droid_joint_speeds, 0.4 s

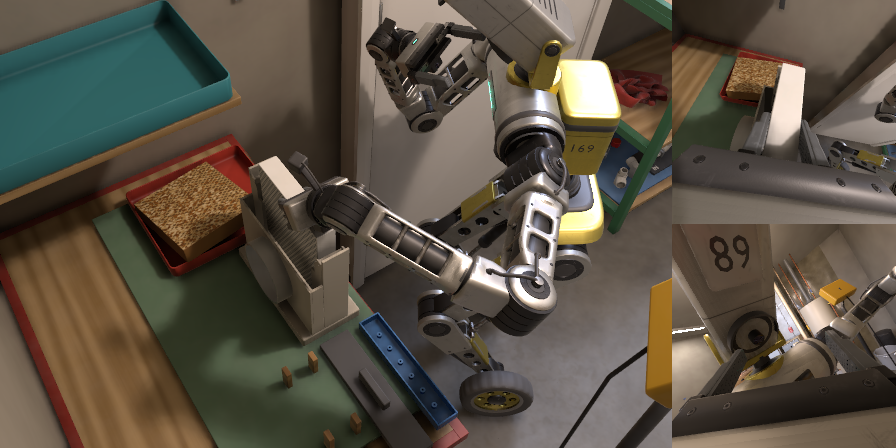R joints 31 -1 -19 129 -50 75 -4, 183 -4 355, -69 63 35, 55 77 -32, 110. L joints 126 78 -107 100 -52 64 -34, 475 291 271, 45 -63 -64, -81 -59 0, 38. Torso joints 318. Base. Camera 362 1078 1197, 3 -62 -78, -100 -5 0

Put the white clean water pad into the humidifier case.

[0.00, 0.00, 0.00, 0.00, 0.00, 0.00, 0.00, 0.00, -0.25, 0.12, -0.07, 0.15, -0.07, -0.27, -0.16, 0.68, 0.000, 0.000, 0.000, 0.000]
